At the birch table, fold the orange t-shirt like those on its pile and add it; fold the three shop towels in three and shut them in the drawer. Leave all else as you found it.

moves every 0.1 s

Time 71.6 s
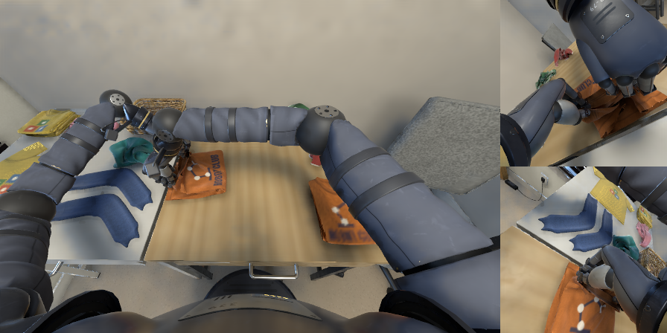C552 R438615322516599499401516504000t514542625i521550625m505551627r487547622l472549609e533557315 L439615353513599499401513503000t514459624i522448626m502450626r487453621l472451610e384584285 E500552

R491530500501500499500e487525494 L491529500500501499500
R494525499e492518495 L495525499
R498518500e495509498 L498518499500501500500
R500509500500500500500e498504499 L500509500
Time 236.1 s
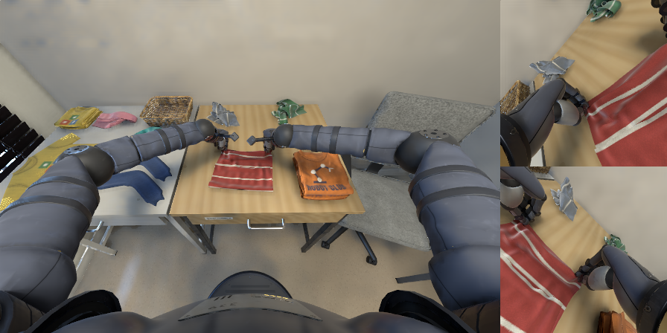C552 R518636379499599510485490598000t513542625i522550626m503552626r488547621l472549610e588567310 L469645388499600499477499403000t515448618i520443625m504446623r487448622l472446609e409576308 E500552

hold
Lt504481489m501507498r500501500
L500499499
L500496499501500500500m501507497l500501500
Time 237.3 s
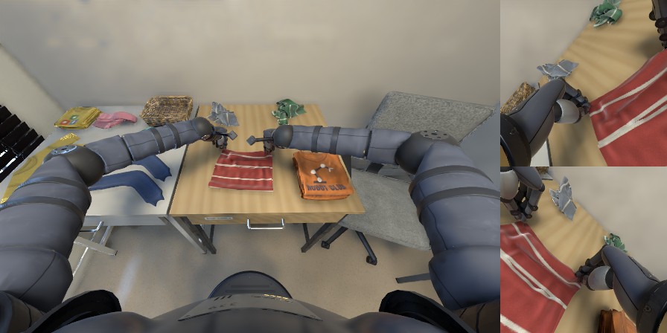C552 R517636379498599510486490599000t513542625i522550626m503552626r488547621l472549610e589567310 L468640386500600502477502403000t516451622i522444627m504450625r487450621l472447609e405574307 E500552

L500501499t499512502i500497499m500491501r500490501l499491501
L501502500t499525502i501486500m500483501r500483501l499482501
L502503500t499528502i501483500m500478502r500481500l499480500
L502503499t500520501i499484500m500487500l501486499
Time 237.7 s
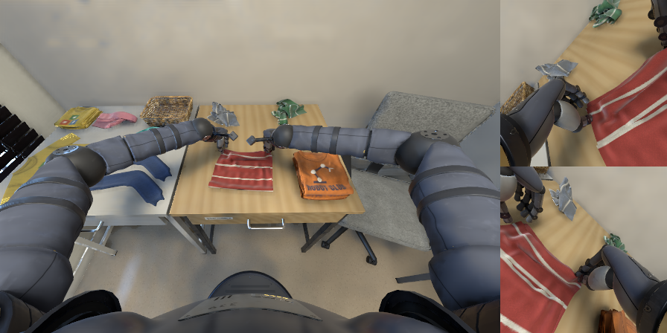C552 R517636379498599510486490599000t513542625i522550626m503552626r488547621l472549610e589567310 L469641386500600502477502403030t515476624i522430626m504431626r487431622l471428610e406575307 E500552

L501504499501500500500t500510500i499492499m500490499r500490499l502492499
L501504499t500503500i499497499
L501503499r500497500
L501503500
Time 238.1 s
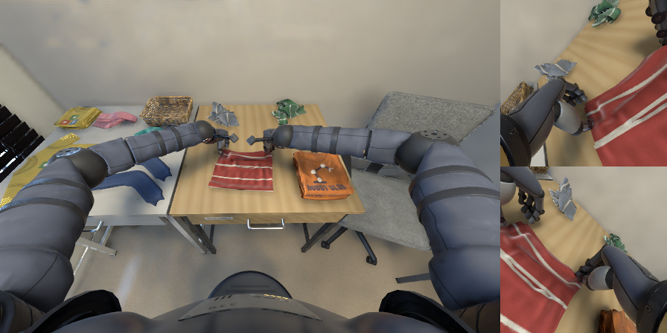C552 R517636379498599510486490599000t513542625i522550626m503552626r488547621l472549610e589567310 L469643386500600503477503403042t515481624i521425625m504425625r487424621l473423609e406576307 E500552

L502503500
L502503499
L501503499
L501502499501500499500
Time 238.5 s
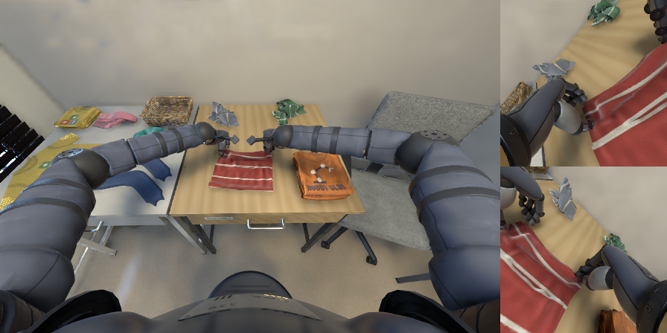C552 R517636379498599510486490599000t513542625i522550626m503552626r488547621l472549610e589567310 L470644385500600503477503403042t515481624i521425625m504425625r487424622l473423609e407576307 E500552

hold
L500500500500500500500
hold
hold
L500501500
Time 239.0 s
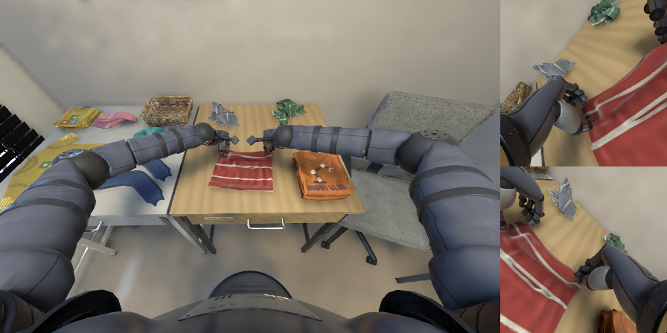C552 R517636379498599510486490599000t513542625i522550626m503552626r488547621l472549610e589567310 L470645385501600503477504403042t515481624i521425625m504425625r487424622l473423609e407577306 E500552

L501505501
L502509501
L502510501
L501509501
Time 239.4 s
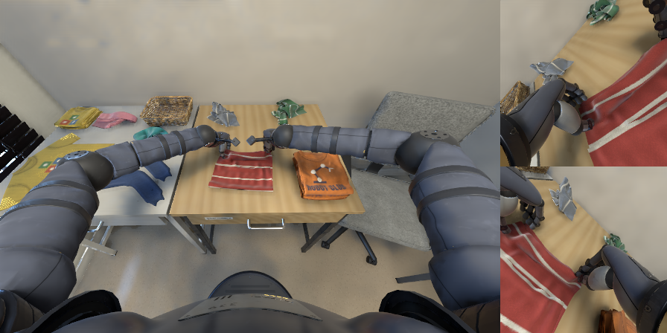C552 R517636379498599510486490599000t513542625i522550626m503552626r488547621l472549610e589567310 L471648386501600503477503403042t515481624i521425625m504425625r487424622l473423609e408579307 E500552

L500507501
L499505500
hold
hold
Lt501500500
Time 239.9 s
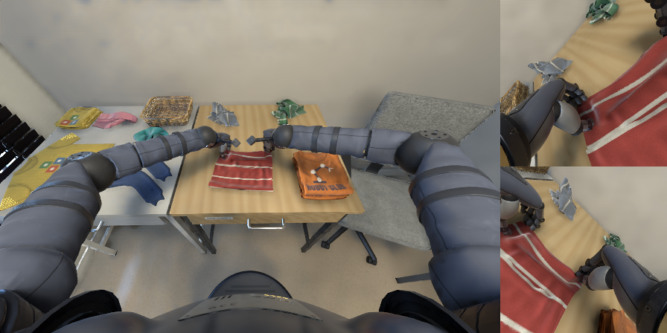C552 R517636379498599510486490599000t513542625i522550626m503552626r488547621l472549610e589567310 L471649387501600503478503403042t515482624i521425625m504425625r487425622l473423609e409579307 E500552

L499504500
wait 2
L499504499t500493500i500507500m500506500r500507500l500505500
L499504498t500488500i500512500m500511500r500512500l500511500
L499504496i500512500m500511500r500512500
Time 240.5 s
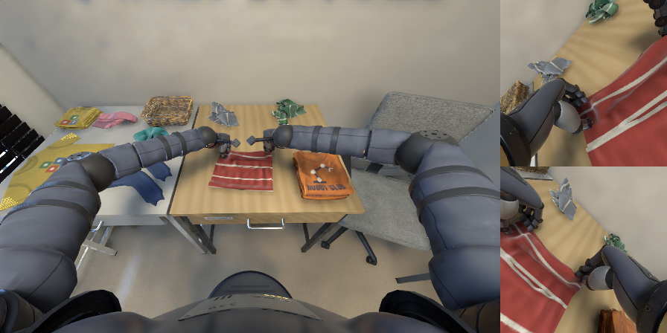C552 R517636379498599510486490599000t513542625i522550626m503552626r488547621l472549610e589567310 L471649386501600503477503403028t514476624i521433626m504432625r487433622l473431610e409579307 E500552

L498504496t501489500i500506500r500505500
L498504496t501496500i500504500m500505500r500504500l500505500
L498504496t501496500
L498504496t501497499i500503499m500501500r500506500l500506500
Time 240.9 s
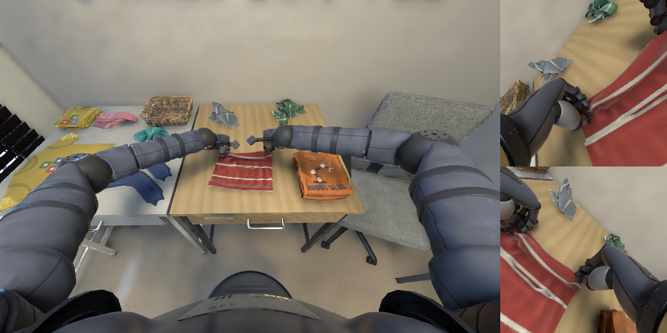C552 R517636379498599510486490599000t513542625i522550626m503552626r488547621l472549610e589567310 L470649384501600504477504403015t515468624i521439626m504439625r487439622l473437610e407579306 E500552

L498504496t502484495i499510497m500504499r500506500l500506500
L499503496t503475490i499515495m500507497
L499503496t502480492i499511496m500506498
L499503496t501489496i500507497m500503499r500502500l500502500
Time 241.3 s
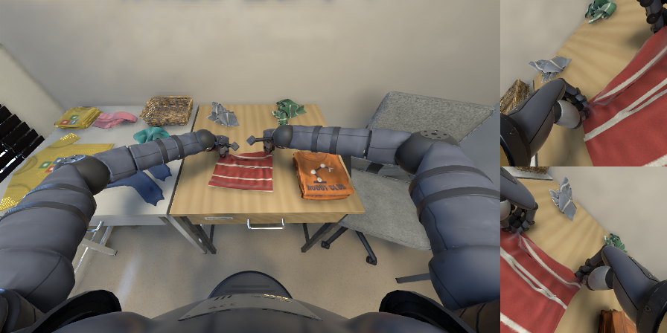C552 R517636379498599510486490599000t513542625i522550626m503552626r488547621l472549610e589567310 L470649383501600504477504403000t516457621i520443624m504443623r487444622l473442610e406580305 E500552

Lt501495498i500506498m500501500
Lt501499500i500505499m500500501r500502500l500502500
Lt500502502i500503500m500499501
Lt500504502
Li500502500r500501500l500501500
Lt500503501r500502500l500502500
Lt500503501i500501500
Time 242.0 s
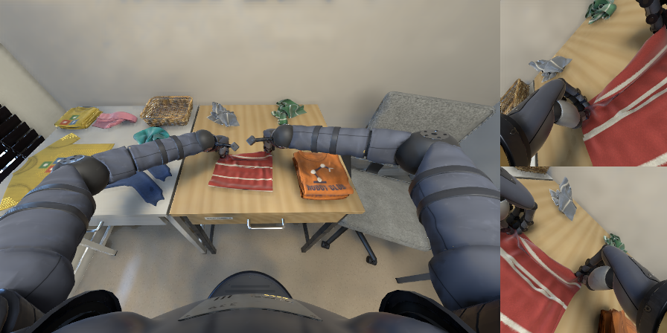C552 R517636379498599510486490599000t513542625i522550626m503552626r488547621l472549610e589567310 L470649382501600504477504403002t515461623i521445625m504442624r487448622l472446610e406580305 E500552

Lt500499500i500502499m500501500
Lt501493498i500505498m500503499
Lt501488496i500508497m500504499
L499503499
hold
Lt501489496m501503499r500501500l500501500
L499502499i499509497
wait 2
